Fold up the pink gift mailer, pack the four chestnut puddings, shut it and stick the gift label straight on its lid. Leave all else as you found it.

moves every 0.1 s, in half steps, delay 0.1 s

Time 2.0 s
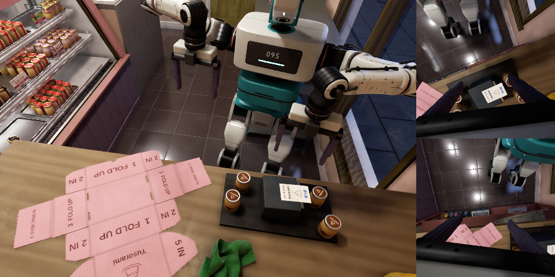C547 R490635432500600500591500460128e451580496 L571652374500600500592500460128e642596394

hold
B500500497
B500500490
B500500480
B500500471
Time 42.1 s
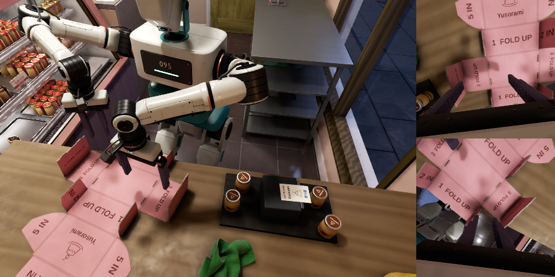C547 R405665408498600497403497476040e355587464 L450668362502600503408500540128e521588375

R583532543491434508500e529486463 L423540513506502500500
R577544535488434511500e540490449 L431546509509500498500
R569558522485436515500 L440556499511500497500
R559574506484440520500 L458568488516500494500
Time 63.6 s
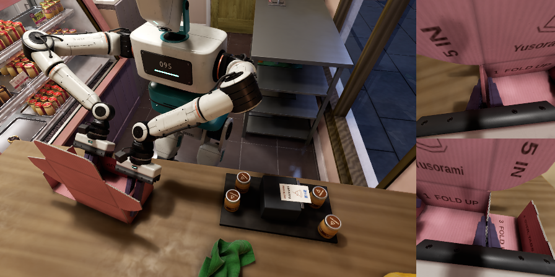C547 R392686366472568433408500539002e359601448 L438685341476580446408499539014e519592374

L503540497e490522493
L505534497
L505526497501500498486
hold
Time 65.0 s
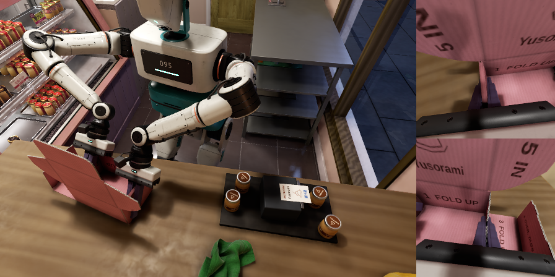C547 R392686366471568433408500539002e359601448 L438689342478583448408500539008e518596373

L504538493493498502500
hold
hold
L504536493
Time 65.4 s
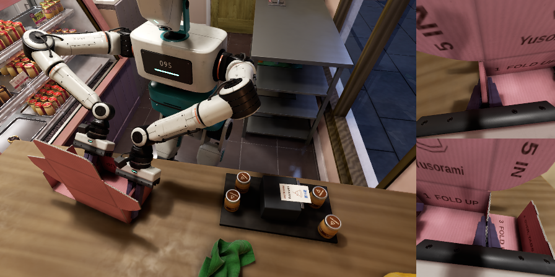C547 R392686366471568433408500539002e358601448 L438690342478583449408499539023e518597372

hold
L505526489
L506504487
L506484487
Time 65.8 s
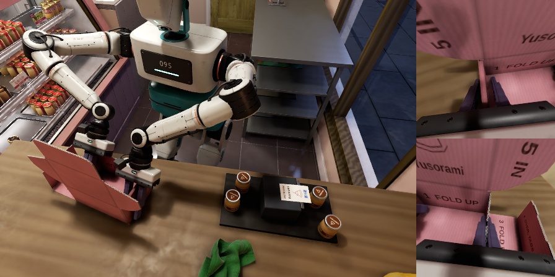C547 R392686366471568433408500539002e358601448 L438690342478584451408499539031e518597372

L503480490
L499488496
hold
hold
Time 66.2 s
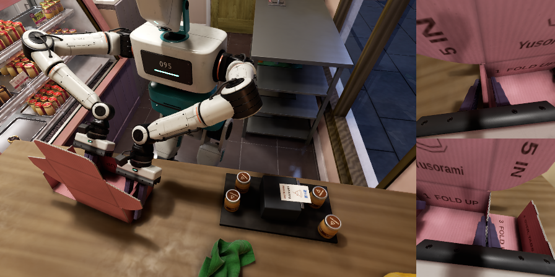C547 R392686366472568432408500538002e358601448 L439687341478581446408500538031e519596372

L500502500498500501468
hold
L500500500500500500500
hold
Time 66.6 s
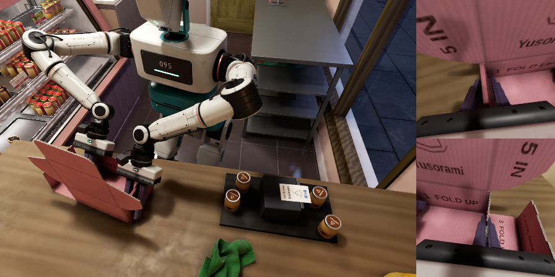C547 R392686366472568432408500538002e358601448 L439687341477581445408500539019e519596372

hold
hold
R498502499500500500532 L501500498
hold
hold
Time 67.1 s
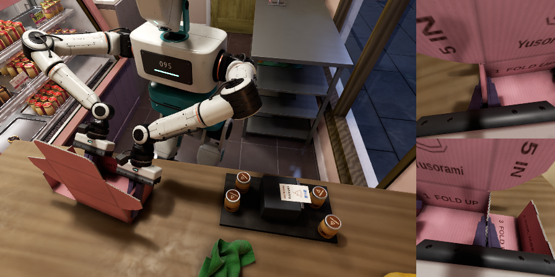C547 R392686366472568432408500538002e358601448 L439687341477581445408500539008e519596372

hold
hold
hold
R501494502502500501500
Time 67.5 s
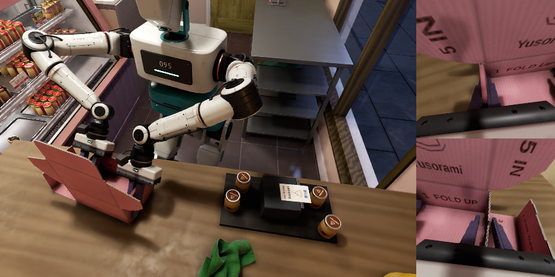C547 R392687366472568432408500538034e358601448 L439687341477581445408500538008e519596372

R507464521507500498500
R512432539512500495500e498440537
R509414540521500493500e501424548
R499412531527500487540e499434556
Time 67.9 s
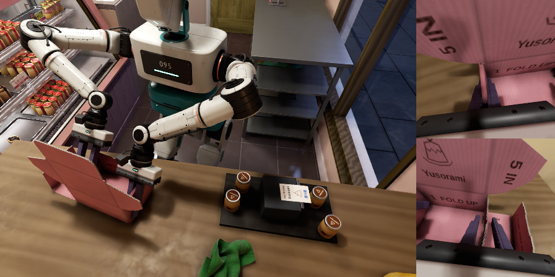C547 R394677372474573437408500538034e358595453 L439687341477581445408500538008e519596372

R477426522522498475540
R453444518513496462540
R432460514505496454540
R421474508500496450540
